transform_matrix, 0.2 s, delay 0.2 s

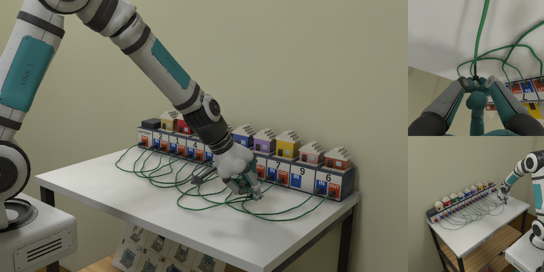R 586 -245 52, 42 -34 -84, 90 4 44, 17, tips 0 14 125, -15 7 106, 9 7 143, 16 -19 80, -9 -6 144. Base. Camera -357 -831 504, 76 60 -27, 62 -78 2
matrix: 0.113 0.899 0.423 0.586 0.941 0.040 -0.336 -0.245 -0.319 0.436 -0.841 0.052; gripper: 0.017; thumb: 0.000 0.014 0.125; index: -0.015 0.007 0.106; middle: 0.009 0.007 0.143; ring: 0.016 -0.019 0.080; little: -0.009 -0.006 0.144
base: 0.000 0.000 0.000

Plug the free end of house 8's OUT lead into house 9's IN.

matrix: -0.102 0.862 0.497 0.645 0.939 0.248 -0.237 -0.247 -0.327 0.443 -0.835 0.052; gripper: 0.024; thumb: 0.000 0.028 0.102; index: -0.020 0.007 0.094; middle: -0.008 -0.007 0.129; ring: 0.013 -0.017 0.093; little: 0.009 0.004 0.129
